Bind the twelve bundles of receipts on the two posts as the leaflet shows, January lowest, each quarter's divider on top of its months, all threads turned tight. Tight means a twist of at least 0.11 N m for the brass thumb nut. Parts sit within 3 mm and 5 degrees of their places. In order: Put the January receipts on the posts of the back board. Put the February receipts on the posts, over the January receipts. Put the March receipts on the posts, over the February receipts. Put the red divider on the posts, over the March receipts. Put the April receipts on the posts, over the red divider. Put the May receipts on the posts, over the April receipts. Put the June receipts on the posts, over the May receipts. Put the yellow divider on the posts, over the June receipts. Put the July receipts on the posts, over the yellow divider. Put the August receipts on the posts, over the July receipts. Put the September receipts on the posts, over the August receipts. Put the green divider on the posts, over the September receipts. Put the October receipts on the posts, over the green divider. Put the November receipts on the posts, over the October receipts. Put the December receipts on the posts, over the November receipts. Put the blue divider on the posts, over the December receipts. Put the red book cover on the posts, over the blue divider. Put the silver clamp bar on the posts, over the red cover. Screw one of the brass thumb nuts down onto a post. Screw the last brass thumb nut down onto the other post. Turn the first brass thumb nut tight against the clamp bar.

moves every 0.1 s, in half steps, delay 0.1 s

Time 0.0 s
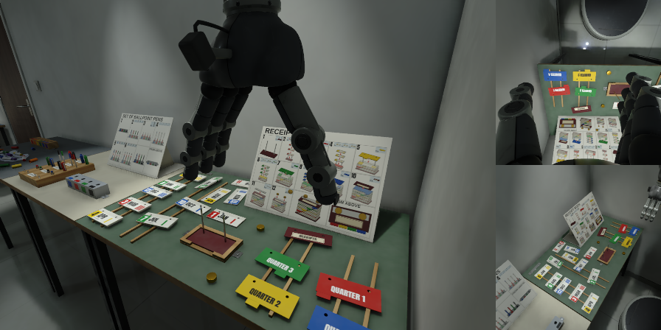C520 R501530325500600500418500557152t500408676i530590678m500590678r470590678e438387306

hold
B503500504
B510500515
B519500529
B528501542
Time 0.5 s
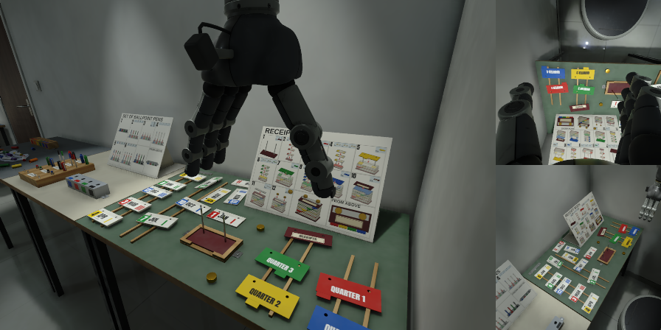C520 R501530331500600501416500555152t500408676i530590678m500590678r470590678e438387309

R500502506 B536502554
R499500504 B542502562
R498500504 B546503567
B548503571
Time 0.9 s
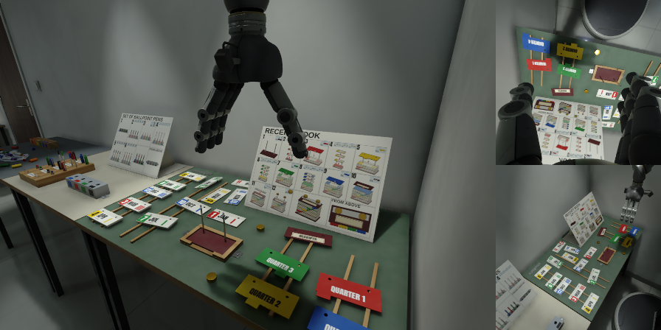C520 R500530366500600500408500539152t500408676i530590678m500590678r470590678e441387331

B548503570
B545503566
B541502560
B535502551
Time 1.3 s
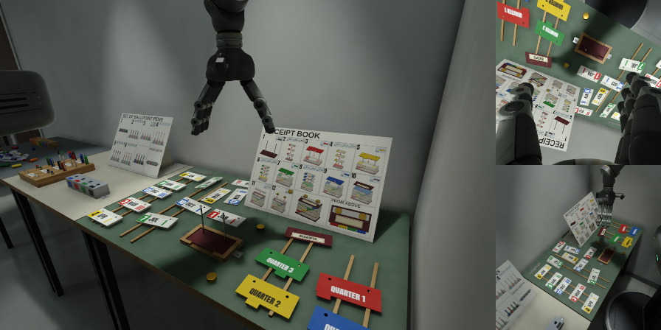C520 R489530409500600500402500519152t500408676i530590678m500590678r470590678e439388362

B528501541
R500498496 B519501527
B509501513
R502498495
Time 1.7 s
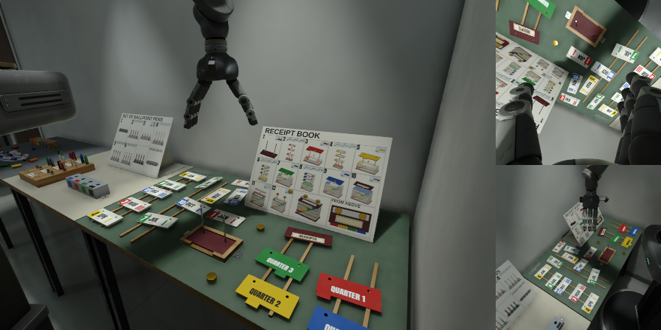C520 R480530430500600500400500508152t500408676i530590678m500590678r470590678e435388380

hold
hold
hold
hold
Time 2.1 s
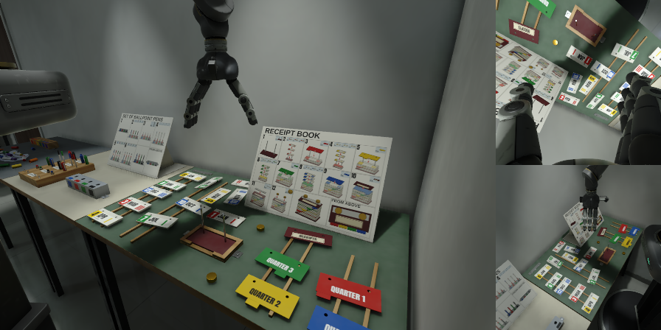C520 R480530429500600500400500508152t500408676i530590678m500590678r470590678e435387381

hold
hold
R500498500e496504495
Re493508494
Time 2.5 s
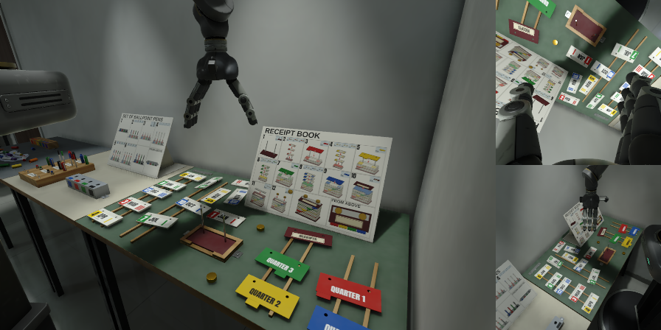C520 R480530429500600500400500508152t500408676i530590678m500590678r470590678e435387381

Re492510495
Re491510493
Re493512492
Re493512492
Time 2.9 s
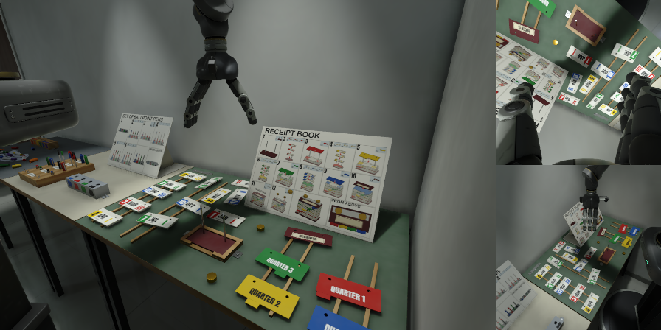C520 R480529429500600500400500508152t500408676i530590678m500590678r470590678e433389379

Re490514491
Re488518490
Re487520488
Re487522488
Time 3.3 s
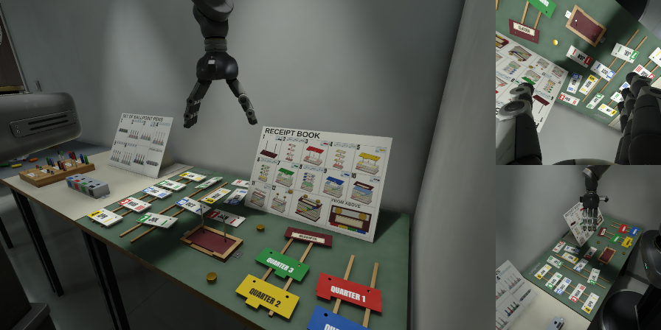C520 R480530429500600500400500508152t500408676i530590678m500590678r470590678e431393377

Re487522488
Re484524487
Re484526487
Re484528487
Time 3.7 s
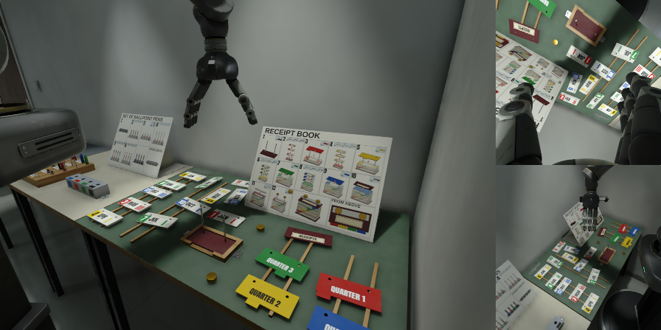C520 R480529429500600500400500508152t500408676i530590678m500590678r470590678e428398374

Re484530487
Re484532487
Re484532487
Re486532486
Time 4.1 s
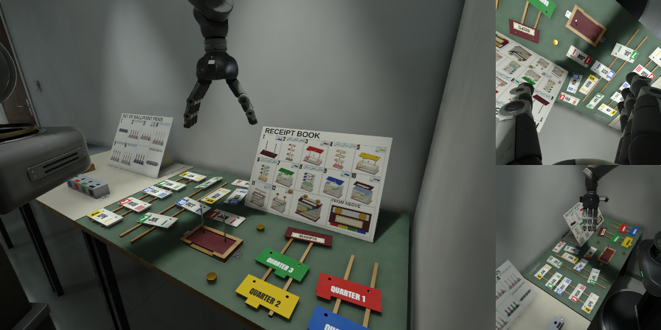C520 R480529429500600500400500508152t500408676i530590678m500590678r470590678e424404371

Re487532488
Re487532488
Re487534488
Re488536490
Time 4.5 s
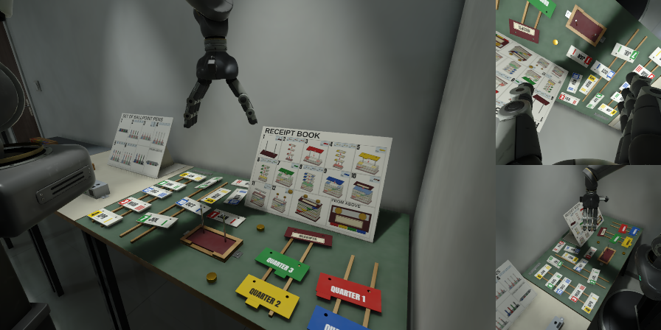C520 R480529429500600500400500508152t500408676i530590678m500590678r470590678e421411367

Re488536490
Re488536490
R500500500e490536491
Re490536491
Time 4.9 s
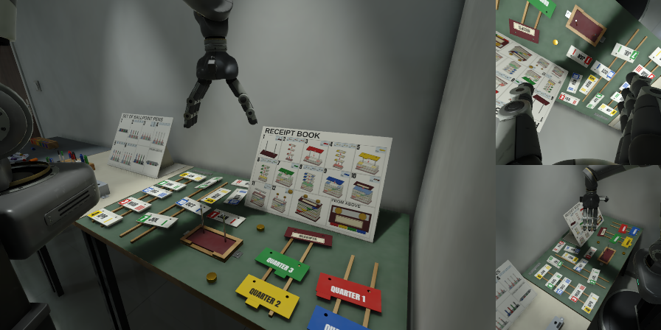C520 R480529429500600500400500508152t500408676i530590678m500590678r470590678e418419365

Re490536491
Re491536493
Re491536493
Re491538493
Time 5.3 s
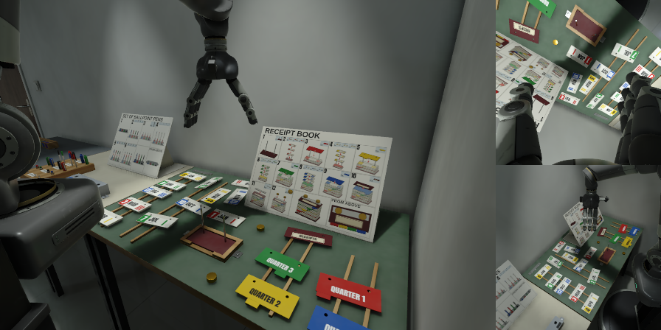C520 R480529429500600500400500508152t500408676i530590678m500590678r470590678e415427363

Re493538494
Re493538494
Re494538496
Re494538496
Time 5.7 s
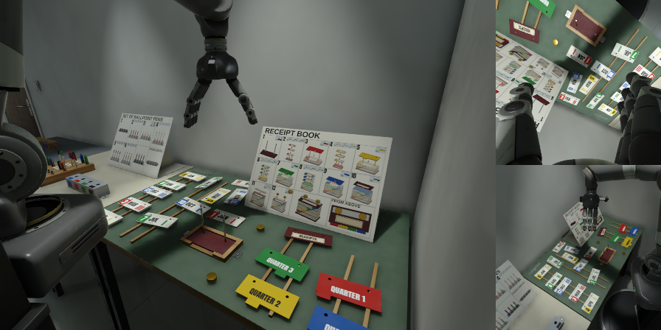C520 R480529429500600500400500508152t500408676i530590678m500590678r470590678e413436361

Re496538495
Re497538497
Re497538497
Re497538497
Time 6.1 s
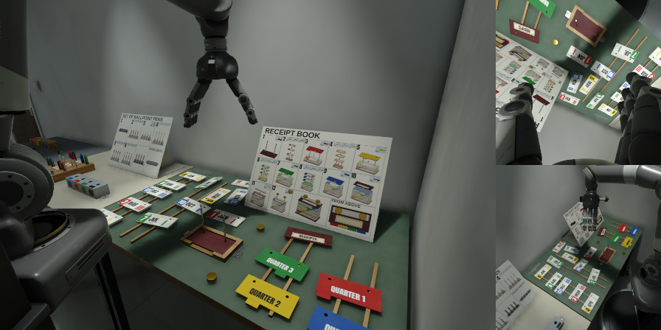C520 R480529429500600500400500508152t500408676i530590678m500590678r470590678e412444360

R500502500e497538499
Re497532499
Re500526500
Re500524500
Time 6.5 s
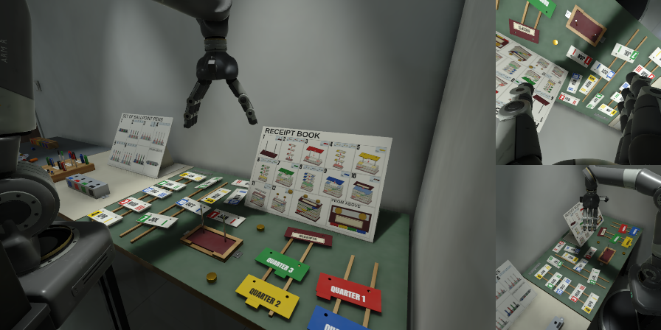C520 R480529429500600500400500508152t500408676i530590678m500590678r470590678e411452359

Re500522500
Re500518500
Re500516500
hold
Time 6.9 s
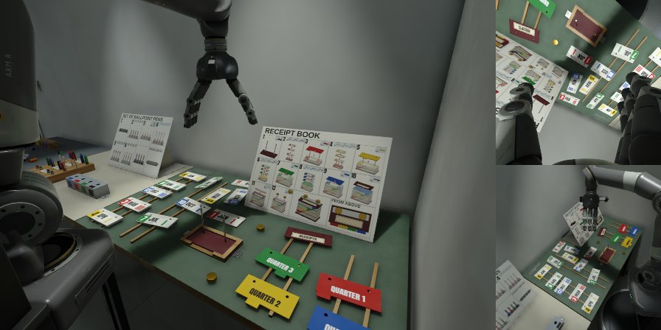C520 R480529429500600500400500508152t500408676i530590678m500590678r470590678e411457359

R500502500e500510500
Re500510500
hold
hold
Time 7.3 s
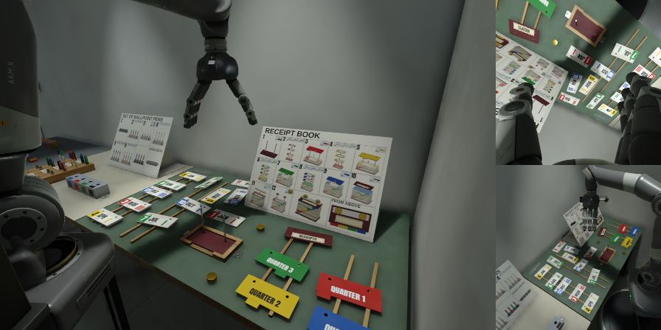C520 R480530429500600500400500508152t500408676i530590678m500590678r470590678e411459359

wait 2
Ri500504499r500504499
Ri500514494r500514494
Ri500522488r500522488
Ri500520488r500522487
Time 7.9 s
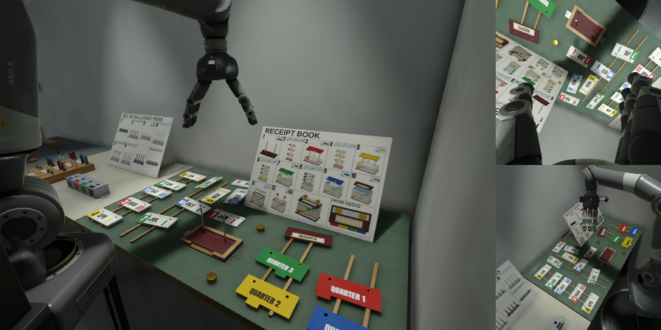C520 R480530429500600500400500508152t500408676i530595677m500590678r470595677e411459359

Ri500516489r500516489
Ri500515489r500513490
Ri500511491r500506495
Rr500505496
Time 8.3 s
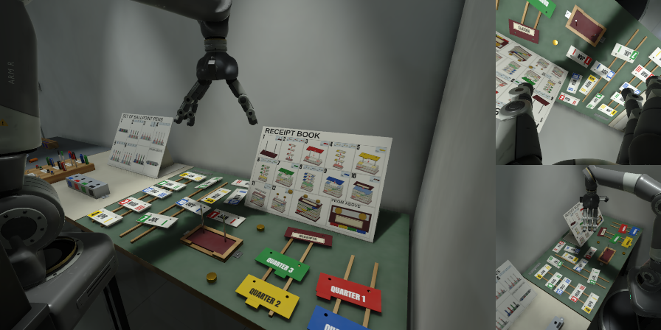C520 R480530429500600500400500508152t500407676i530618663m500590678r470617664e411459359

Rt500502500m500499500r500505495
R500494500t500510500m500490500
R500484500500502500500t500512500m500488500
R500492500498508501500t500511499m500489499
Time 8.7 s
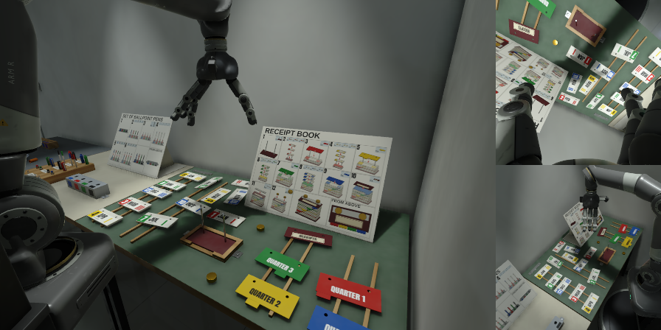C520 R480529429500600500400500508152t500410676i530625657m500587679r470621660e411459359

R501510497496514501500t500509499m500490499
R503546497494520502500t500507500m500489500
R503582497494524502500t500507500m500490500
R503608497494524502500t500507500m500495500
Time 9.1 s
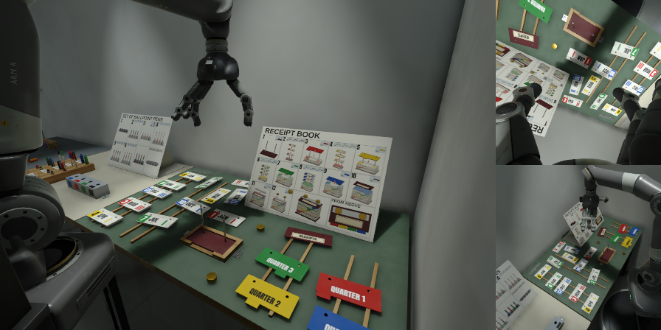C520 R481532429499600497402499518125t500423676i530625657m500572678r470620661e412460360

R502620495494526502500t500507500m500497500
R502626495494526502500t500499500i500499501m500494500r500505496
R502626495494526502500t500496500i500500501m500499500r500505495
R502614495496524501500t500502499
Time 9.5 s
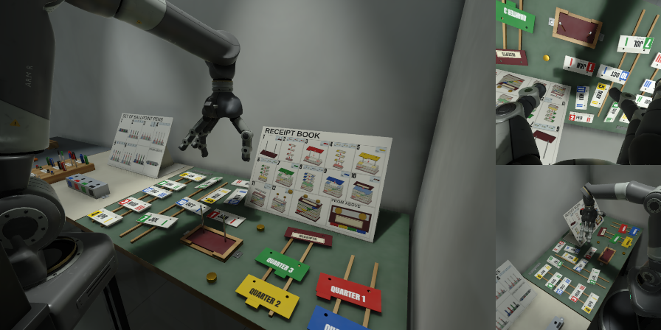C520 R481558428496600493407499538112t500430676i530625657m500565678r470620661e418462365

R502598495496522501500t500503500m500498501
R503570497498516501500t500511501i500497503m500485501r500501499
R502542499501510502500t500501500i500501499m500499500r500505495
R499520498t500502499m500504499r500503497
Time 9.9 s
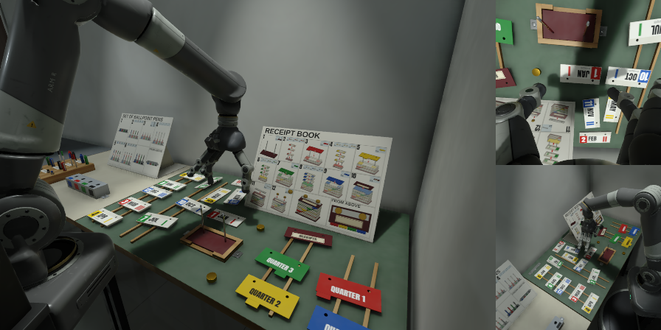C520 R482580427493599490415499553106t500431676i530624658m500561679r470619662e425465372

R499506498500502500500t500499499i500502498r500503497
hold
Rm500502500r500503497
hold
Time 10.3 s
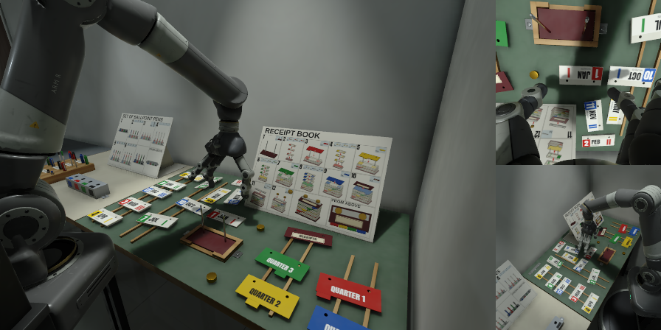C520 R482583426492599490416498555108t500433676i530625657m500564678r470617664e426466373

R499506503
R497516503r500506495
R493532505r500506495
R492548507
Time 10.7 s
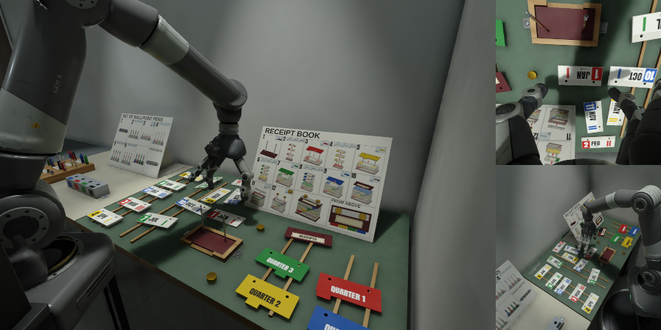C520 R481585427492599490416498555109t500433676i530625657m500565678r470617664e426466374

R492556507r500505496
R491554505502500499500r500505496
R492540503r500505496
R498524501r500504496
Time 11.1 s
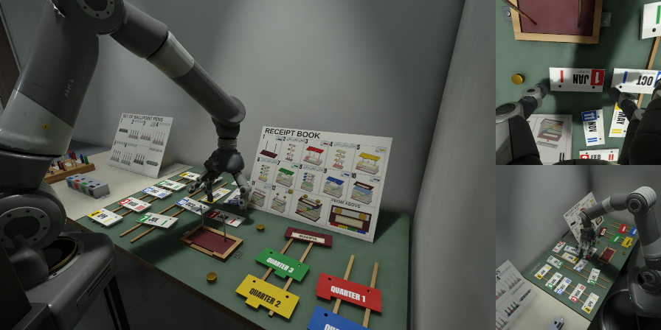C520 R479597428492599490416498555109t500433676i530625657m500565678r470621660e430469378

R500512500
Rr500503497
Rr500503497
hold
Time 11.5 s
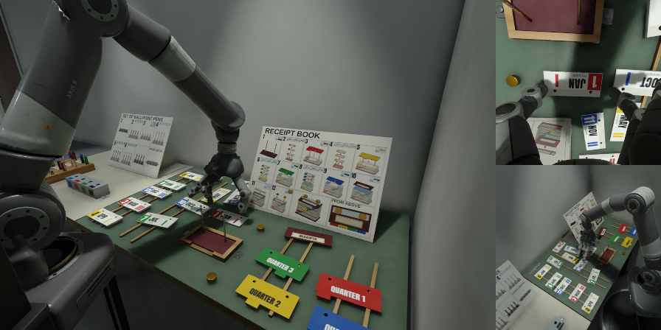C520 R479599428492599491416498555109t500433676i530625657m500565678r470621660e431470379

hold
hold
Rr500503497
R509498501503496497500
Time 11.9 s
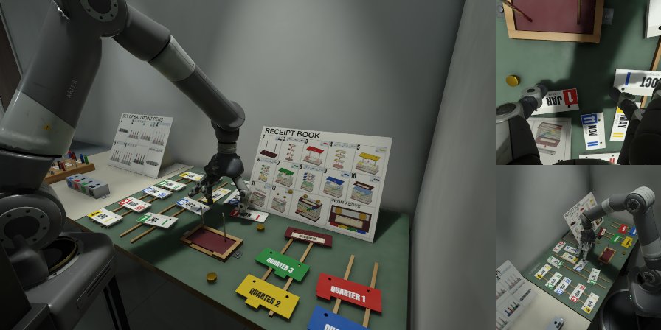C520 R479599428492599491416498555109t500433676i530625657m500565678r470620661e431470379

R520498501505492496500
R539498503507488495500r500503497
R555500505509486495500
R559502504509486495500r500503497
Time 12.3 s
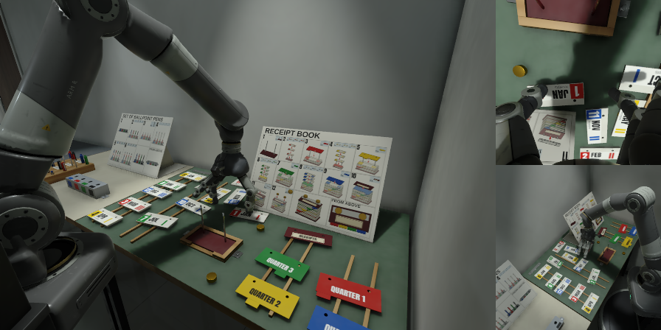C520 R486599429495600495413499549109t500433676i530625657m500565678r470619662e432470378

R556502503509488495500r500506494
R541502502508492497500r500507494
R524500502506494498500
R509500501r500503497
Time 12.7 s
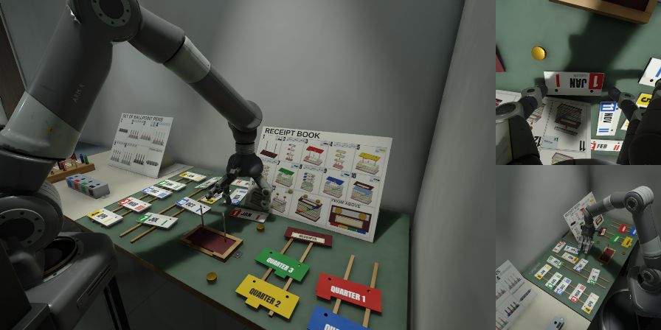C520 R497600430498600500409498541109t500433676i530625657m500565678r470620661e437472378

R503500501r500503497
hold
Rr500503497
Rr500505496
R502504499
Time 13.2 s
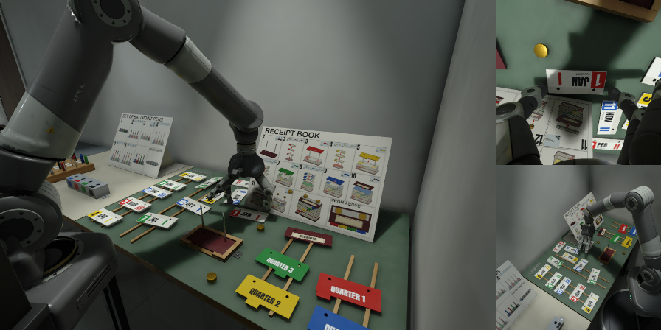C520 R497600430499600501409498540109t500433676i530625657m500565678r470621661e438472378

R506510498
R506520498
R506526498
R501524497
